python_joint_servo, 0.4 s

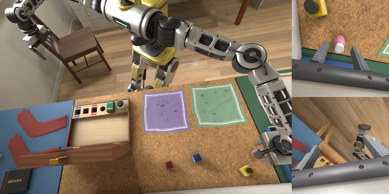R joints 130 68 -120 106 -74 94 -73, 400 -340 270, 0 0 -100, -95 -31 0, 110. L joints 98 103 -124 46 108 -70 -103, 129 758 59, 0 -1 -100, -70 -72 0, 54. Torso joints 404. Base. Camera 451 545 793, -26 -42 -87, -66 73 -16
right.servo_j([2.272, 1.180, -2.087, 1.854, -1.288, 1.638, -1.273])
right.gripper.move(0.110)
left.servo_j([1.707, 1.791, -2.161, 0.809, 1.884, -1.229, -1.798])
left.gripper.move(0.054)
torso.move(0.404)
base.move(0.000, 0.000, 0.000)

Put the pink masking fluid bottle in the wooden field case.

left.servo_j([1.745, 1.750, -2.325, 0.767, 2.001, -1.160, -1.833])
